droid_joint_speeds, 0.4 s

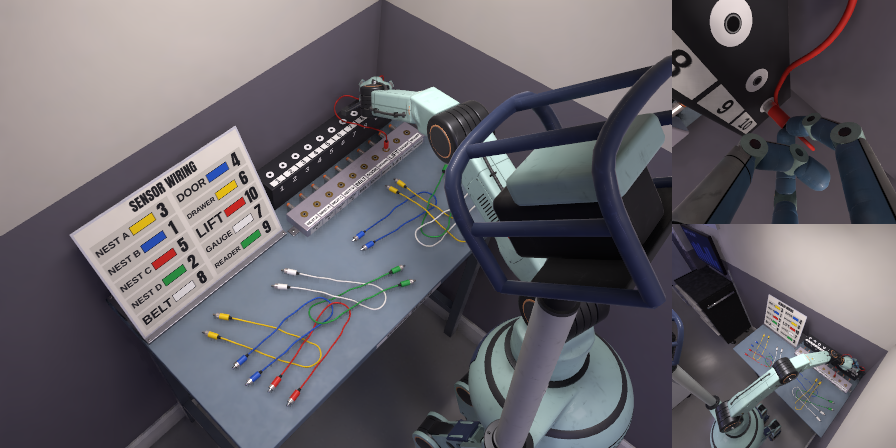R joints 16 55 62 -74 27 94, 735 -343 118, 51 -63 -58, 39 -43 81, 17, tips 0 28 101, 5 8 143, -8 7 144. Torso joints 287. Base. Camera -89 673 1240, 41 -43 -80, -72 -70 0

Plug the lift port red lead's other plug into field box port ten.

[0.00, 0.04, -0.01, -0.05, 0.00, 0.06, 0.97, 0.000, 0.000, 0.000, 0.000, 0.000, 0.000, 0.000, 0.000, 0.000, 0.000, 0.000, 0.000, 0.000]
